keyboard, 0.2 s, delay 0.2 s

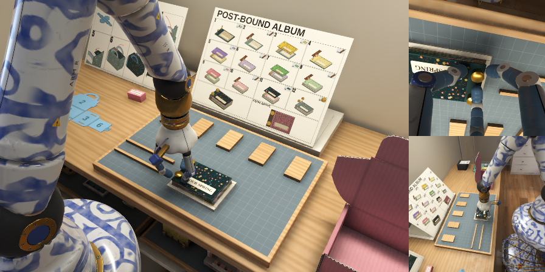R -61 590 590, 0 100 0, -59 0 81, 31, tips 0 -24 147, 20 11 146, -21 12 147. Base. Camera 658, 0 63 78, 100 0 0

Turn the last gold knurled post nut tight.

> a1 f1
